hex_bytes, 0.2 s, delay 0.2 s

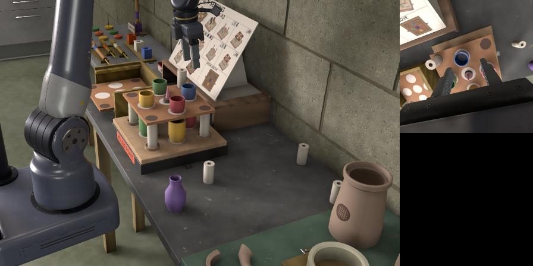R -10 488 1294, 12 99 6, 41 1 -91, 55. Base. Camera 760, 1 49 87, 100 -3 0

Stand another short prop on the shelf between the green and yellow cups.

78DA0A91D8027B17FE802800800800
